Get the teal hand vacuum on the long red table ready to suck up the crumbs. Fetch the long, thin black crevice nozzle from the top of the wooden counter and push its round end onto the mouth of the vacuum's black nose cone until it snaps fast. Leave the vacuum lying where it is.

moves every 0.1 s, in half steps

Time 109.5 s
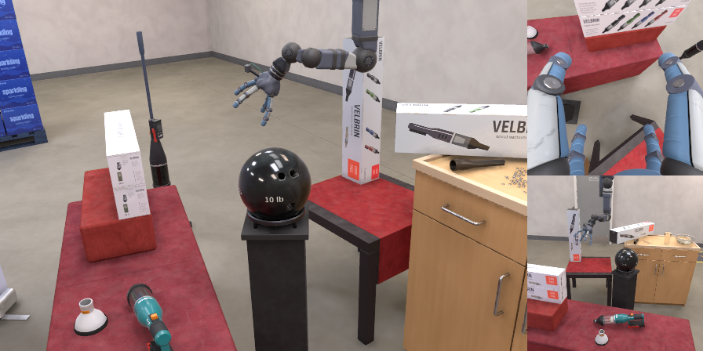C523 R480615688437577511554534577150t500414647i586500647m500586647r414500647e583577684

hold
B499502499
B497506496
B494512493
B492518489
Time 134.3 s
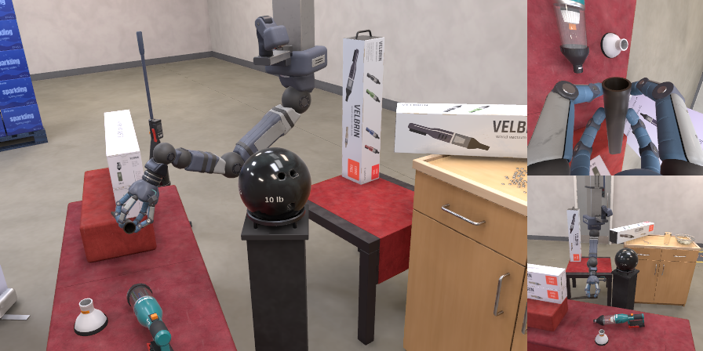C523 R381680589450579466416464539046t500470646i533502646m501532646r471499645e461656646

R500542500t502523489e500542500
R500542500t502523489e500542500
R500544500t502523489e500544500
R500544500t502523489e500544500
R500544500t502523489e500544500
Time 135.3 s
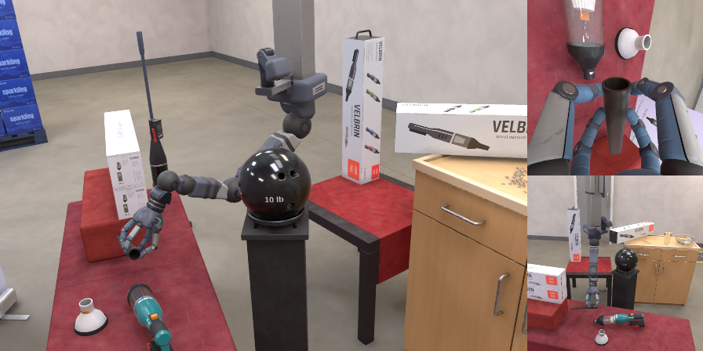C523 R381704589450579466416464539046t500470646i533502646m501532646r471499645e461680646

R500544500t502523489e500544500
R500544500t502523489e499544502
R500544500t502523489e499544502
R499538502t502523489e498542499
R500530500t502523489e496536498
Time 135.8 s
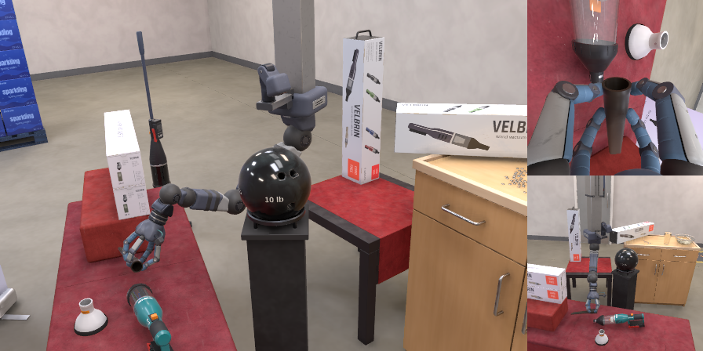C523 R381715589450579466416463539046t500470646i533502646m501532646r471499645e461692646

R500520500t502523489e498524499
Rt502523489e499510502
Rt502523489
Rt502523489
Rt502523489
Rt502523489
R500502500t502523489
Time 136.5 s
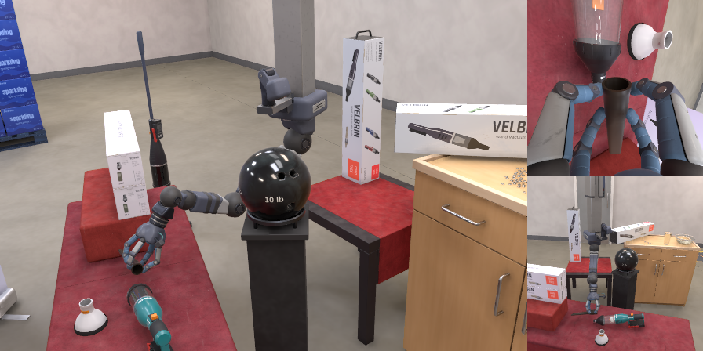C523 R381717589450579466416463539046t500470646i533502646m501532646r471499645e461695646

R497506503503500499500t502523489
R493512510506500496500t502523489
R485524520509498493500t502523489
R476536529513498490500t502523489e491486496
R477542527513498490500t502523489e497486488
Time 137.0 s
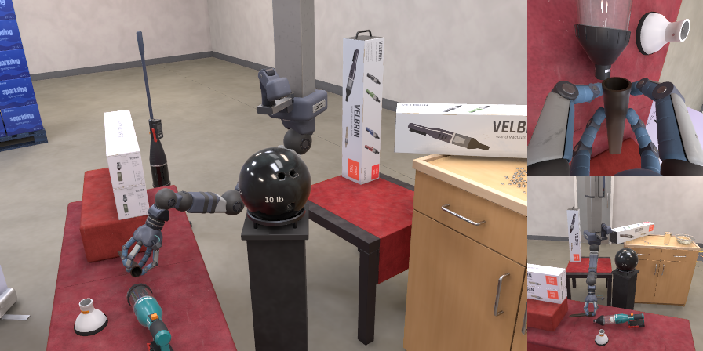C523 R378722593454584471413465536046t500470646i533502646m501532646r471499645e459692646

R483544519509500493500t502523489e499486487
R488538512506502496500t502523489
R491536507505504498500t502523489
R492532499504504500500t502523489
R497530492506504501500t502523489
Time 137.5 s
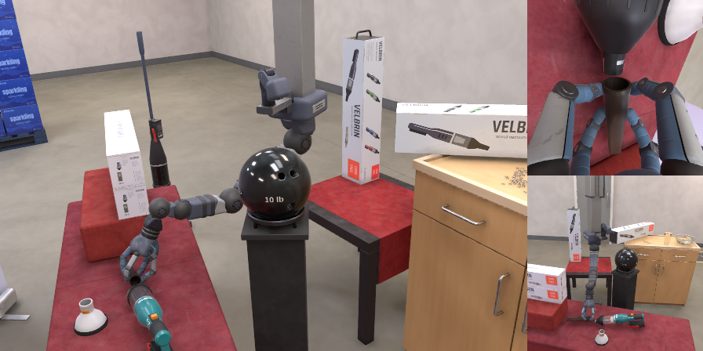C523 R375733595457587477413467535046t500470646i533502646m501532646r471499645e459689643

R499526493506504502500t502523489
R498522495504506502500t502523489
R499516497504504502500t502523489
Rt502523489
Rt502523489
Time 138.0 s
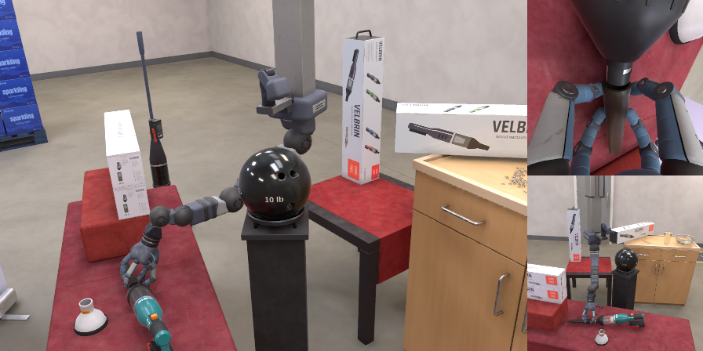C523 R375737594456588481414464537046t500470646i533502646m501532646r471499645e460686639

Rt502523489
Rt502523489
R502500496t502523489
R503498493t502523489
R504498491t502523489
R504500491t502523489
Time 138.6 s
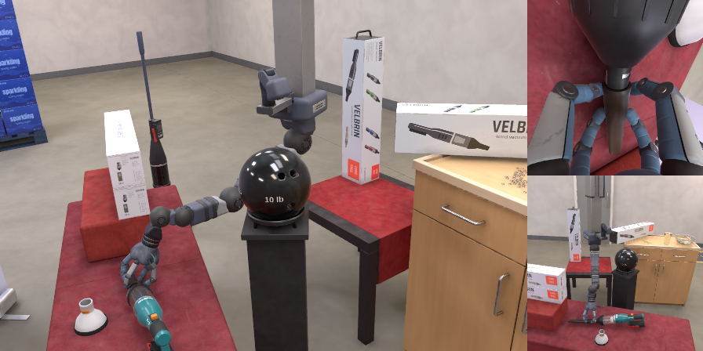C523 R375737593456588481414464537046t500470646i533502646m501532646r471499645e460686638

R503502493498498499500t502523489
R502502494t502523489
R503502497t502523489
R505500493t502523489
R503496493496500498500t502523489m483466480
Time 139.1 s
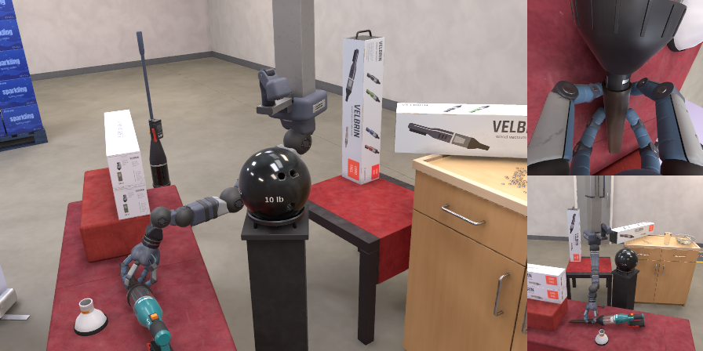C523 R376737591456588480414465537046t500470646i533502646m501532646r471499645e460686638

R502490496494500498500t502523489
R501486498493500497500t502523489
R502484496491500496500t502523489
R502486494493500497500t502523489
R503486493495500496500t502523489
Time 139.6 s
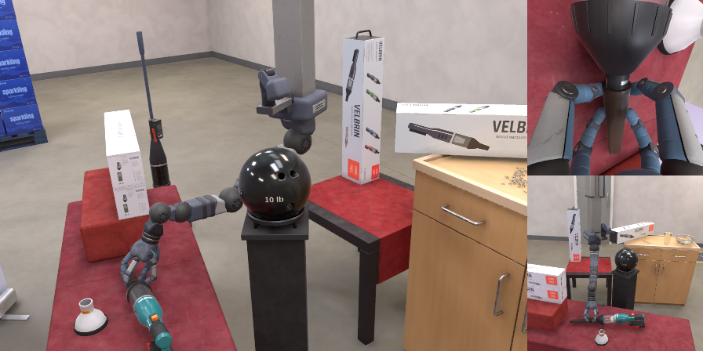C523 R377734590459587474413470539046t500470646i533502646m501532646r471499645e459687642

R503490493t502523489
R501494498498500499500t502523489
Rt502523489
Rt502523489
Rt502523489
Rt502523489
